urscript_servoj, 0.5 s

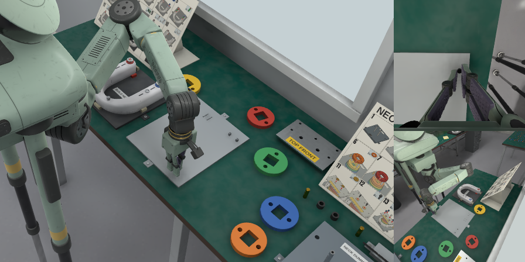R joints -33 107 80 139 71 83 -21, 460 -196 36, 0 0 -100, -100 -7 0, 8. Torso joints 589. Base. Camera -116 -821 1093, 49 48 -73, 77 -63 10
servoj([-0.5747, 1.8704, 1.3966, 2.4341, 1.2469, 1.4550, -0.3629])
rq_move(237)
set_torso([0.589])
set_base([0.000, 0.000, 0.0000])

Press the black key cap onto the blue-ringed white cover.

servoj([-0.9784, 1.7862, 1.1802, 2.4294, 1.1346, 1.6547, -0.0087])
rq_move(255)
set_torso([0.587])
